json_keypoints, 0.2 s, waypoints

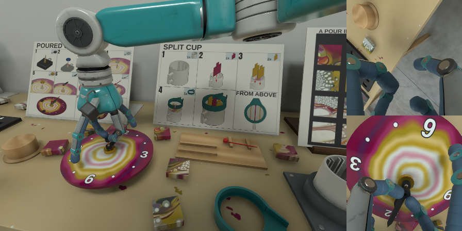R 493 -103 940, -2 0 -100, 91 41 -1, 7, tips 0 -10 112, 77 0 121, 0 11 112, -77 0 121. L 481 203 1005, 50 -9 -86, -74 -57 -36, 32, tips 0 26 122, 19 0 91, 0 -20 123, -19 0 91. Base. Head -34 27. Camera 153 -51 1158, 74 -49 -45, -55 -83 0
{"right": {"points": [494.5, -102.6, 1059.7, 480.2, -108.1, 939.9, 505.1, -96.9, 939.5], "thumb": [0.0, -9.8, 111.6], "index": [76.9, 0.0, 121.1], "middle": [0.0, 11.0, 111.6], "ring": [-77.3, 0.0, 120.8]}, "left": {"points": [421.4, 213.7, 1109.0, 461.6, 187.9, 995.9, 500.1, 217.8, 1014.9], "thumb": [0.0, 25.9, 122.2], "index": [19.4, 0.0, 91.0], "middle": [0.0, -19.9, 122.9], "ring": [-19.4, 0.0, 91.0]}, "base": [0.0, 0.0, 0.000], "head": [-0.585, 0.471]}

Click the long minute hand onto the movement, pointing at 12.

{"right": {"points": [494.3, -102.5, 1047.7, 483.5, -106.6, 927.8, 501.8, -98.5, 927.6], "thumb": [0.0, -5.1, 108.3], "middle": [0.0, 3.9, 107.5], "ring": [-77.4, 0.0, 120.7]}, "left": {"points": [421.1, 213.9, 1109.3, 461.5, 187.8, 996.4, 499.1, 217.5, 1014.6], "thumb": [0.0, 24.9, 121.5], "index": [18.9, 0.0, 92.1], "middle": [0.0, -19.8, 122.4], "ring": [-18.9, 0.0, 92.1]}, "base": [-0.1, -0.1, 0.001], "head": [-0.584, 0.471]}
